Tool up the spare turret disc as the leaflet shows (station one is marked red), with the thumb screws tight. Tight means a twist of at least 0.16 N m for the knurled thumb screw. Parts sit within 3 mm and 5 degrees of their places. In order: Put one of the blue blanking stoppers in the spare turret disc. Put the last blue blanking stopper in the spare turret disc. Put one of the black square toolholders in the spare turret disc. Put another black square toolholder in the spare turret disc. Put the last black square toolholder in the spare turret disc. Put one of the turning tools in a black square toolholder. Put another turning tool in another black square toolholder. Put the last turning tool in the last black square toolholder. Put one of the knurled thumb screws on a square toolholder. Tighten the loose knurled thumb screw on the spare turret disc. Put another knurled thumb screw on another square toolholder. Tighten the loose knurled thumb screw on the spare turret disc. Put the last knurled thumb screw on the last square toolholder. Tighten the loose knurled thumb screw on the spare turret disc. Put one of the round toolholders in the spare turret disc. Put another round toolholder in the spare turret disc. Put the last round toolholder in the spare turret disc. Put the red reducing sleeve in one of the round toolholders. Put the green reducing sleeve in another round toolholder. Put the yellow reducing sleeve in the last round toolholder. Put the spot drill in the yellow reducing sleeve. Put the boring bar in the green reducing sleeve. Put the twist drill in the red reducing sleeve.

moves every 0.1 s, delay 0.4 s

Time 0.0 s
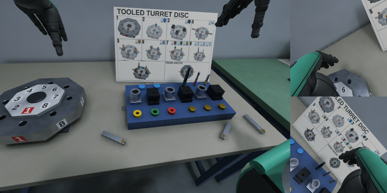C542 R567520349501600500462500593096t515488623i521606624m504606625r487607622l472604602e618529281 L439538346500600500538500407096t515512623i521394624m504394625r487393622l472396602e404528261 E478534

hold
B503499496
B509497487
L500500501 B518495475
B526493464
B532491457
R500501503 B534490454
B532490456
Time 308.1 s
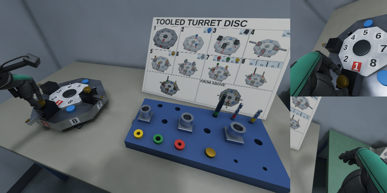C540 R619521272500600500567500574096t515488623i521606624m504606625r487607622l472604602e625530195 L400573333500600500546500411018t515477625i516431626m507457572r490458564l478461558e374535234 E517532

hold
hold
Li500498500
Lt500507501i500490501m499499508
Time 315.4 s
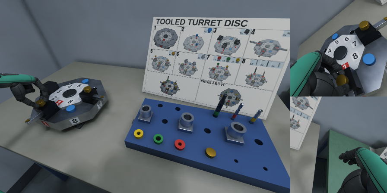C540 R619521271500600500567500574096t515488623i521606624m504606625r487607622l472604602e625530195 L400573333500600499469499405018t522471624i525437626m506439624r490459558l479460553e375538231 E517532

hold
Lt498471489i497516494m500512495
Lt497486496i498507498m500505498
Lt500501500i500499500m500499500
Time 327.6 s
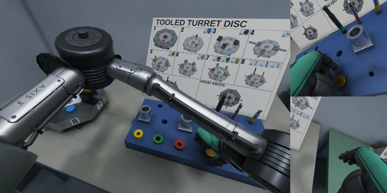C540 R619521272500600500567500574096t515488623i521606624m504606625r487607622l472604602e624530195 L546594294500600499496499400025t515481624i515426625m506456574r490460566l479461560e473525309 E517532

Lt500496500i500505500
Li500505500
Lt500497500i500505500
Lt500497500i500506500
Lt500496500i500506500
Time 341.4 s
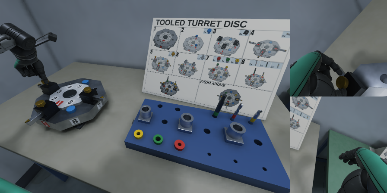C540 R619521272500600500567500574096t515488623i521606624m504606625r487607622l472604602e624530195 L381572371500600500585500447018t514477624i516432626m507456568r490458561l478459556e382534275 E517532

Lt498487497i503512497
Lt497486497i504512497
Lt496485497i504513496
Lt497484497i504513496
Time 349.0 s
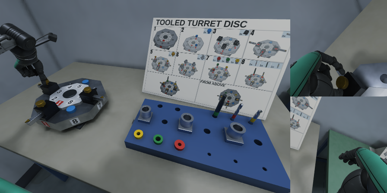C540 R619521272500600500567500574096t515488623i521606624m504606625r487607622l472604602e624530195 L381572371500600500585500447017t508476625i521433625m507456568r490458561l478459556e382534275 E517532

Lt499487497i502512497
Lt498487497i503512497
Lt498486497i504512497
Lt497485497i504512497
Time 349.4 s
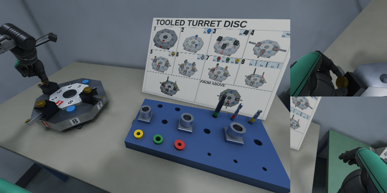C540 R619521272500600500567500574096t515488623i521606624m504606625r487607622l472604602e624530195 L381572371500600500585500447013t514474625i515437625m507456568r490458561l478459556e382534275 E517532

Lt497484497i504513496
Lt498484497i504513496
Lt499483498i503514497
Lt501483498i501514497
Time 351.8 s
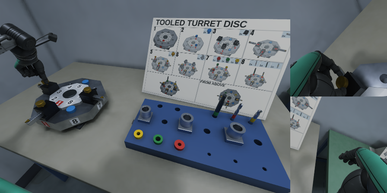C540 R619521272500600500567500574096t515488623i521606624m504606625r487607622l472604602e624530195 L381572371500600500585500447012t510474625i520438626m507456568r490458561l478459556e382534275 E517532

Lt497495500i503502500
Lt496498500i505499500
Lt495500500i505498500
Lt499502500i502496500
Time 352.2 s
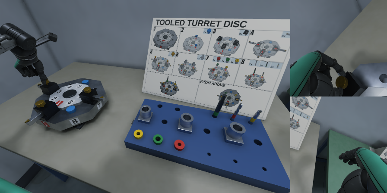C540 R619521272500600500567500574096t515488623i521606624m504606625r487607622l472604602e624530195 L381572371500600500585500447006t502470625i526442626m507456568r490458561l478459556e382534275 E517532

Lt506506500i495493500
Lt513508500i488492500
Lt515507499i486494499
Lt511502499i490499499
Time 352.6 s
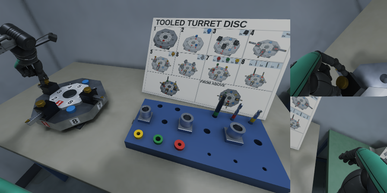C540 R619521272500600500567500574096t515488623i521606624m504606625r487607622l472604602e625530195 L381572371500600500585500447007t497470625i531440626m507456568r490458561l478459556e382534275 E517532

L500500500t506494499i495506499
Lt502487498i499512498
Lt502485497i501514497
Lt498487497i502512497
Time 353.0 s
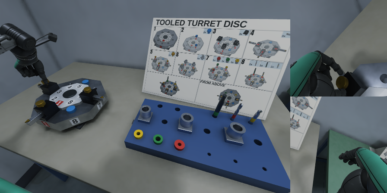C540 R619521272500600500567500574096t515488623i521606624m504606625r487607622l472604602e624530195 L381572371500600500585500447018t513477625i517433625m507456568r490458561l478459556e382534275 E517532

Lt498487497i503512497
Lt497486497i504512497
Lt497485497i504513496
Lt497484497i504513496
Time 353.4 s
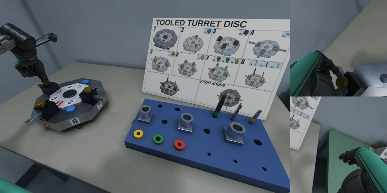C540 R619521272500600500567500574096t515488623i521606624m504606625r487607622l472604602e624530195 L381572371500600500585500447013t514474624i515437625m507456568r490458561l478459556e382534275 E517532

Lt498483497i504514496
Lt499483498
Lt501483498i501514496
hold
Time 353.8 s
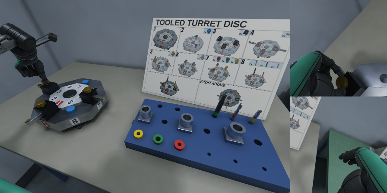C540 R619521272500600500567500574096t515488623i521606624m504606625r487607622l472604602e624530195 L381572371500600500585500447011t508473625i521438625m507456568r490458561l478459556e382534275 E517532

Lt497497500i504500500
Lt495500500i504497500
Lt497502500i503496501
Lt503505499i498494500
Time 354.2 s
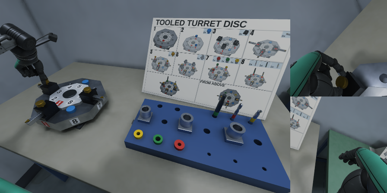C540 R619521272500600500567500574096t515488623i521606624m504606625r487607622l472604602e624530195 L381572371500600500585500447005t502469625i528443625m507456568r490458561l478459556e382534275 E517532

Lt510507500i491492500
Lt515508500i486493500
Lt513504500i488497500
Lt508497499i493503499
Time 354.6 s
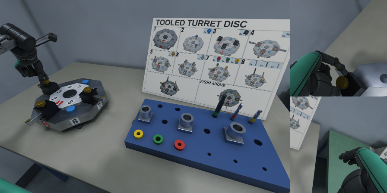C540 R619521272500600500567500574096t515488623i521606624m504606625r487607622l472604602e625530195 L381572371500600500585500447008t499470625i531439626m507456568r490458561l478459556e382534275 E517532

Lt503490498i498510498
Lt502486497i501514497
Lt499486498i502513498
Lt498487497i502512497
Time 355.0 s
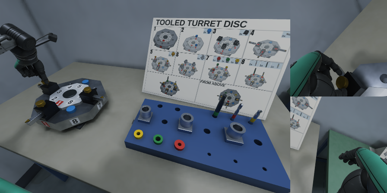C540 R619521272500600500567500574096t515488623i521606624m504606625r487607622l472604602e624530195 L381572371500600500585500447017t514476625i516433625m507456568r490458561l478459556e382534275 E517532

Lt498486497i503512496
Lt497486497i504512496
Lt497485497i505513496
Lt497484498
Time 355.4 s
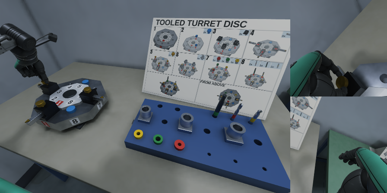C540 R619521272500600500567500574096t515488623i521606624m504606625r487607622l472604602e624530195 L381572371500600500585500447013t513474625i516437626m507456568r490458561l478459556e382534275 E517532

Lt498483498i502514497
Lt500483498i501514497
Lt502483498
Lt497496500i503501500
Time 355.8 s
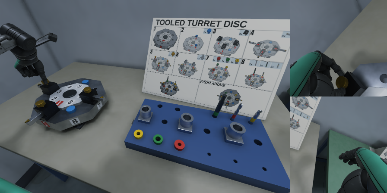C540 R619521272500600500567500574096t515488623i521606624m504606625r487607622l472604602e624530195 L381572371500600500585500447010t507473625i523439625m507456568r490458561l478459556e382534275 E517532

Lt496499500i504498500
Lt496501500i504497500
Lt500503499i500495499
Lt508506500i494493500
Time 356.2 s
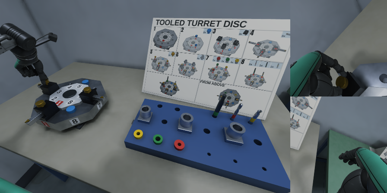C540 R619521272500600500567500574096t515488623i521606624m504606625r487607622l472604602e624530195 L381572371500600500585500447005t501469625i528443626m507456568r490458561l478459556e382534275 E517532

Lt514508500i488492500
Lt515507499i487494500
Lt510500499i491500499
L500500500t505492499i496508499
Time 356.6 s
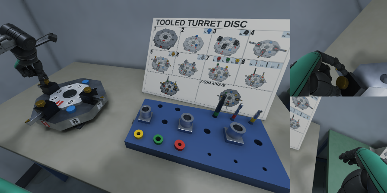C540 R619521272500600500567500574096t515488623i521606624m504606625r487607622l472604602e625530195 L381572371500600500585500447010t500471625i529437625m507456568r490458561l478459556e382534275 E517532

Lt502487498i500514498
Lt499486497i502514497
Lt498487497
Lt498487497
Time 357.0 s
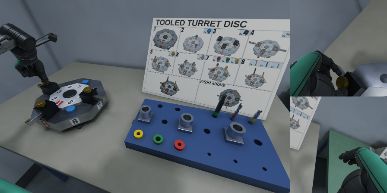C540 R619521272500600500567500574096t515488623i521606624m504606625r487607622l472604602e624530195 L381572371500600500585500447016t514475624i516435625m507456568r490458561l478459556e382534275 E517532

Lt497486497i503512496
Lt497485497i504513496
Lt497484497i505513496
Lt498483498i504514497
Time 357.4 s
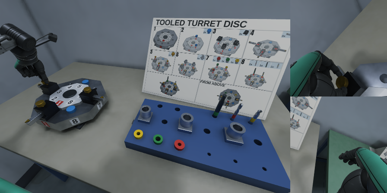C540 R619521272500600500567500574096t515488623i521606624m504606625r487607622l472604602e624530195 L381572371500600500585500447013t513474625i517437625m507456568r490458561l478459556e382534275 E517532

Lt499483498
Lt501483498i500514496
Lt497495500i503502500
Lt497498500i504500500
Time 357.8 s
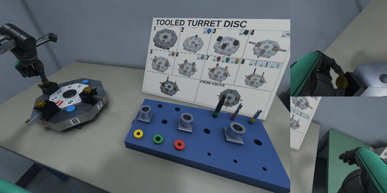C540 R619521272500600500567500574096t515488623i521606624m504606625r487607622l472604602e624530195 L381572371500600500585500447009t506472625i524439625m507456568r490458561l478459556e382534275 E517532

Lt496501500i504497500
Lt498502500i502496500
Lt504505500i496493500
Lt511507500i489492500
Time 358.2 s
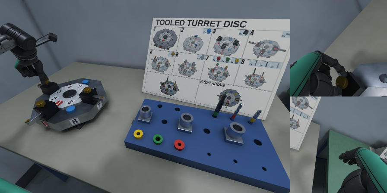C540 R619521272500600500567500574096t515488623i521606624m504606625r487607622l472604602e624530195 L381572371500600500585500447005t500469625i529442626m507456568r490458561l478459556e382534275 E517532

Lt515507500i486493500
Lt512503499i489498499
Lt507496499i494505499
Lt503489498i499512498
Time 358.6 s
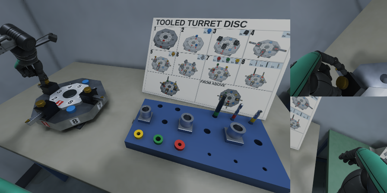C540 R619521272500600500567500574096t515488623i521606624m504606625r487607622l472604602e625530195 L381572371500600500585500447013t503473625i526435626m507456568r490458561l478459556e382534275 E517532

Lt502485497i501514497
Lt499487497i502512497
Lt498487497
Lt497486497i503512497
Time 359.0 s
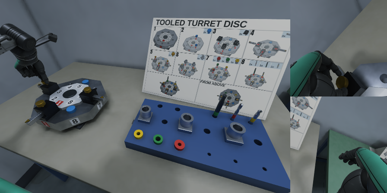C540 R619521272500600500567500574096t515488623i521606624m504606625r487607622l472604602e625530195 L381572371500600500585500447014t514475625i515436625m507456568r490458561l478459556e382534275 E517532

Lt497485497i504512497
Lt497484497i505513496
Lt498484497i505513496
Lt499483498i503514497
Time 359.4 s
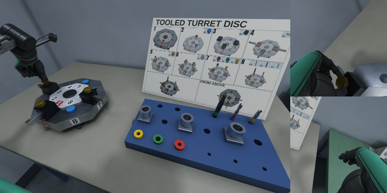C540 R619521272500600500567500574096t515488623i521606624m504606625r487607622l472604602e624530195 L381572371500600500585500447013t512474625i516437625m507456568r490458561l478459556e382534275 E517532

Lt501483498i501514497
Lt502484498
Lt497497500i503501500
Lt495500500i504498500
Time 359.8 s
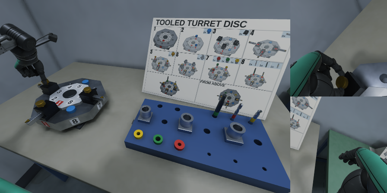C540 R619521272500600500567500574096t515488623i521606624m504606625r487607622l472604602e624530195 L381572371500600500585500447008t505471625i525440625m507456568r490458561l478459556e382534275 E517532

Lt497501500i504496500
Lt501504500i499494500
Lt509507500i492492500
Lt514508500i486493500
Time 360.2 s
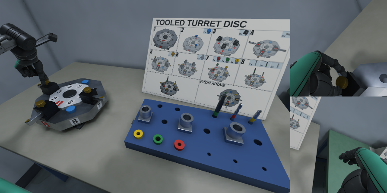C540 R619521272500600500567500574096t515488623i521606624m504606625r487607622l472604602e624530195 L381572371500600500585500447006t499469625i530442626m507456568r490458561l478459556e382534275 E517532

Lt514506499i487495499
L500500500t509499499i492502499
Lt504491498i497509498
Lt502486498i501514498
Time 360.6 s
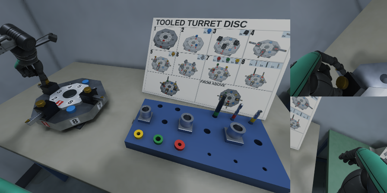C540 R619521272500600500567500574096t515488623i521606624m504606625r487607622l472604602e624530195 L381572371500600500585500447016t506475625i523434626m507456568r490458561l478459556e382534275 E517532

Lt499486497i502513497
Lt498487497
Lt498487497i503512497
Lt497486497i504512496
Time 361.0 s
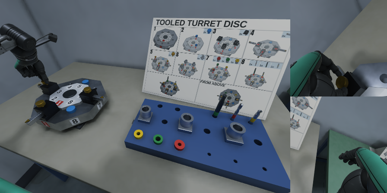C540 R619521272500600500567500574096t515488623i521606624m504606625r487607622l472604602e624530195 L381573371500600500585500447013t514474624i515437625m507456568r490458561l478459556e382534275 E517532

Lt497485497i504513496
Lt497484497i504513496
Lt498483498i503513497
Lt500483498i502514497
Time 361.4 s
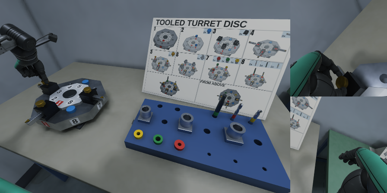C540 R619521272500600500567500574096t515488623i521606624m504606625r487607622l472604602e624530195 L381572371500600500585500447013t511474624i518437625m507456568r490458561l478459556e382534275 E517532

Lt502483498
Lt497496500i503502500
Lt496499500i504499500
Lt495500500i504497500
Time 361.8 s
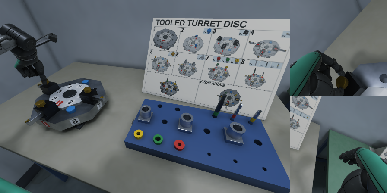C540 R619521272500600500567500574096t515488623i521606624m504606625r487607622l472604602e624530195 L381572371500600500585500447007t504471625i526441626m507456568r490458561l478459556e382534275 E517532

Lt499502500i501495500
Lt506506500i495493500
Lt513507500i488492500
Lt515507500i486494500
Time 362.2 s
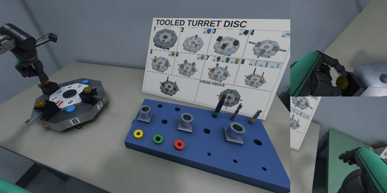C540 R619521272500600500567500574096t515488623i521606624m504606625r487607622l472604602e624530195 L381572371500600500585500447006t498470625i531441626m507456568r490458561l478459556e382534275 E517532

Lt511501499i490499499
Lt506494498i496507498
Lt503487498i500513498
Lt502485497i501513497
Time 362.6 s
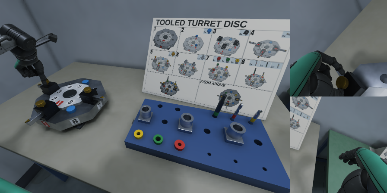C540 R619521272500600500567500574096t515488623i521606624m504606625r487607622l472604602e624530195 L381573371500600500585500447017t509476625i520432626m507456568r490458561l478459556e382534275 E517532

Lt499487497i502512497
Lt498487497
Lt497486497i503512497
Lt497485497i504512496
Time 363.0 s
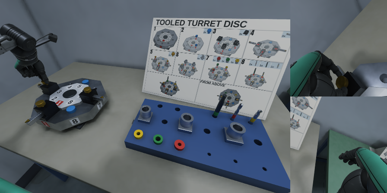C540 R619521272500600500567500574096t515488623i521606624m504606625r487607622l472604602e624530195 L381572371500600500585500447013t514474625i516437625m507456568r490458561l478459556e382534275 E517532

Lt497484497i505513496
Lt498483497i504513496
Lt499483498i502514497
Lt501483498
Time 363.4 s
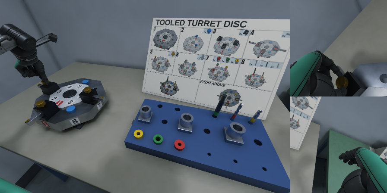C540 R619521272500600500567500574096t515488623i521606624m504606625r487607622l472604602e624530195 L381572371500600500585500447012t511474625i519438625m507456568r490458561l478459556e382534275 E517532

Li498513497
Lt497497500i504500500
Lt495501500i506498500
Lt496502500i504496500
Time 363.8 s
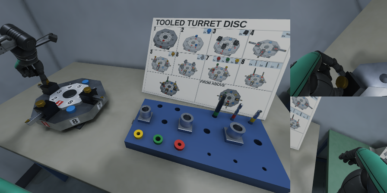C540 R619521272500600500567500574096t515488623i521606624m504606625r487607622l472604602e624530195 L381572371500600500585500447007t503470625i526442626m507456568r490458561l478459556e382534275 E517532

Lt502505500i498494500
Lt510507500i490492500
Lt515508500i486493500
Lt514504499i488497499
